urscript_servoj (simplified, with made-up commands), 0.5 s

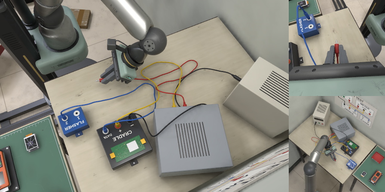R joints 52 22 -12 97 -28 93 -43, 133 -409 69, -69 17 -71, 24 97 0, 11. Torso joints 278. Base. Camera 80 -816 757, 19 38 -90, 91 -42 1
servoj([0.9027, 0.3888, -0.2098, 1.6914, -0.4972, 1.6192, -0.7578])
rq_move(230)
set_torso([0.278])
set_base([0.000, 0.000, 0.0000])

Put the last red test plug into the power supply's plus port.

servoj([0.8337, 0.3345, -0.1488, 1.5696, -0.6338, 1.6488, -0.9983])
rq_move(255)
set_base([0.000, 0.000, -0.0002])
